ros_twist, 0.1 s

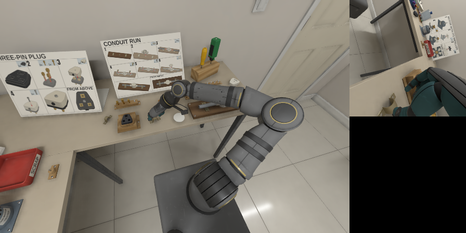R 414 124 53, 37 9 -93, -25 97 0, 22, tips 12 15 104, 13 64 105, 6 36 62. Base. Head -16 53. Camera 11 138 577, 58 -16 -80, -27 -96 0

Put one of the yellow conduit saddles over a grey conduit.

twist: {linear: {x: 0.037, y: 0.000, z: -0.071}, angular: {x: -0.01, y: -0.01, z: -0.25}}
gripper: {position: 0.022}
thumb: {thumb_x: 0.000, thumb_y: 0.000, thumb_z: 0.000}
index: {index_x: 0.000, index_y: 0.000, index_z: 0.000}
middle: {middle_x: 0.000, middle_y: 0.000, middle_z: 0.000}
cmd_vel: {linear: {x: 0.000, y: 0.000}, angular: {z: 0.00}}
head: {pan: 0.00, tilt: 0.00}
